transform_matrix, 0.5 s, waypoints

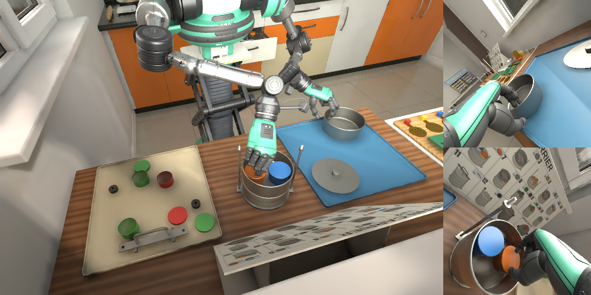R 608 -103 113, -8 -28 -96, 94 -33 2, 19, tips 13 22 124, 15 69 125, 7 43 74, -10 40 66, -21 39 59. L 428 282 50, 24 23 -94, -66 -67 -33, 29, tips 15 -25 125, 23 -69 126, 7 -69 125, -10 -40 66, -22 -39 59. Base. Camera 987 -325 624, -68 22 -70, 35 94 -5
right matrix: 0.326 0.942 -0.079 0.608 0.899 -0.335 -0.282 -0.103 -0.292 0.020 -0.956 0.113; gripper: 0.019; thumb: 0.013 0.022 0.124; index: 0.015 0.069 0.125; middle: 0.007 0.043 0.074; ring: -0.010 0.040 0.066; little: -0.021 0.039 0.059
left matrix: 0.708 -0.664 0.242 0.428 -0.706 -0.671 0.227 0.282 0.012 -0.331 -0.944 0.050; gripper: 0.029; thumb: 0.015 -0.025 0.125; index: 0.023 -0.069 0.126; middle: 0.007 -0.069 0.125; ring: -0.010 -0.040 0.066; little: -0.022 -0.039 0.059
base: 0.000 0.000 0.000

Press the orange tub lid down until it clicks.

right matrix: 0.318 0.945 -0.073 0.608 0.901 -0.325 -0.287 -0.104 -0.295 0.025 -0.955 0.095; gripper: 0.018; thumb: 0.016 0.024 0.124; index: 0.015 0.070 0.126; ring: -0.010 0.041 0.066
left matrix: 0.708 -0.664 0.239 0.430 -0.706 -0.671 0.227 0.282 0.010 -0.329 -0.944 0.048; middle: 0.006 -0.069 0.125; little: -0.021 -0.039 0.059
